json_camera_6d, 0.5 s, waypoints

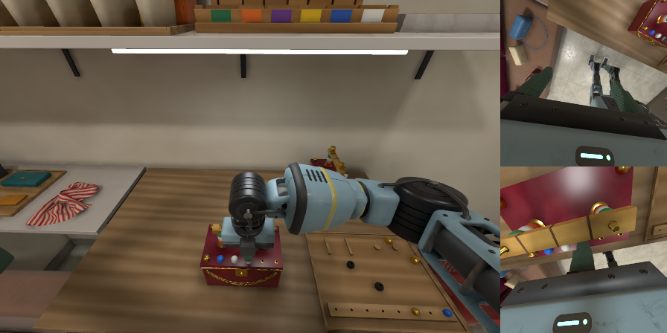R -4 223 495, 0 80 60, 100 2 -2, 0. L -326 103 201, 0 80 60, 99 -7 9, 110. Base. Head -7 37. Camera 1408, 0 -80 -60
{"right": {"position": [-0.004, 0.223, 0.495], "rotation": [0.029, -0.599, 0.800, 1.000, 0.017, -0.023], "gripper": 0.000}, "left": {"position": [-0.326, 0.103, 0.201], "rotation": [-0.120, -0.599, 0.792, 0.993, -0.073, 0.095], "gripper": 0.110}, "base": [0.000, 0.000, 0.000], "head": [-0.121, 0.650]}

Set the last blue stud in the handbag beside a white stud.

{"right": {"position": [-0.001, 0.216, 0.490], "rotation": [0.029, -0.600, 0.800, 1.000, 0.018, -0.023], "gripper": 0.000}, "left": {"position": [-0.326, 0.103, 0.200], "rotation": [-0.119, -0.600, 0.791, 0.993, -0.073, 0.094], "gripper": 0.110}, "base": [0.000, 0.000, 0.000], "head": [-0.122, 0.650]}
